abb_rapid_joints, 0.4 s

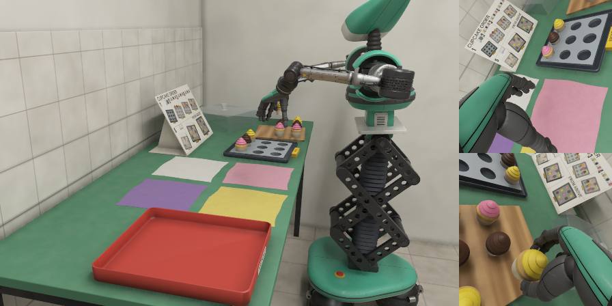R joints 41 90 -48 99 114 -49 -46, 453 -407 131, 1 -1 -100, 73 69 0, 48, tips 15 14 124, 24 78 125, 6 76 125, -10 41 62, -22 40 56. L joints 83 101 -74 116 114 -62 -35, 396 370 234, -1 1 -100, -70 72 1, 96, tips 15 12 123, 21 -106 124, 4 -106 125, -13 -107 122, -28 -104 102. Torso joints 278. Base. Camera 241 1885 585, 20 -93 -30, -98 -22 2
T_ROB_R: MoveAbsJ [41.3,89.9,-47.7,99.5,113.5,-49.3,-45.6], vmax, fine, tool0;
T_ROB_R: g_MoveTo 48.0;
T_ROB_R: Set_thumb [15.3,13.8,123.9];
T_ROB_R: Set_index [24.1,77.8,124.8];
T_ROB_R: Set_middle [6.1,75.8,125.1];
T_ROB_R: Set_ring [-9.8,40.5,61.9];
T_ROB_R: Set_little [-21.6,40.2,56.0];
T_ROB_L: MoveAbsJ [82.8,100.8,-73.8,115.9,113.8,-61.6,-35.1], vmax, fine, tool0;
T_ROB_L: g_MoveTo 96.0;
T_ROB_L: Set_thumb [15.1,12.0,123.1];
T_ROB_L: Set_index [21.1,-105.7,124.2];
T_ROB_L: Set_middle [4.0,-106.3,125.3];
T_ROB_L: Set_ring [-12.5,-106.8,121.6];
T_ROB_L: Set_little [-28.1,-104.4,102.2];
Set_torso [278.2];
Set_base [0.0,0.0,0.0];

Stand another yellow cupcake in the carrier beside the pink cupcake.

T_ROB_R: MoveAbsJ [44.8,83.5,-47.0,110.2,96.7,-50.3,-24.2], vmax, fine, tool0;
T_ROB_R: g_MoveTo 33.0;
T_ROB_R: Set_thumb [15.4,16.9,123.7];
T_ROB_R: Set_index [24.0,76.6,124.7];
T_ROB_R: Set_middle [6.1,74.6,124.7];
T_ROB_R: Set_ring [-9.9,40.6,62.5];
T_ROB_R: Set_little [-21.4,40.3,56.0];
T_ROB_L: MoveAbsJ [82.8,100.9,-73.7,115.9,113.9,-61.6,-35.1], vmax, fine, tool0;
Set_base [0.0,0.1,0.0];
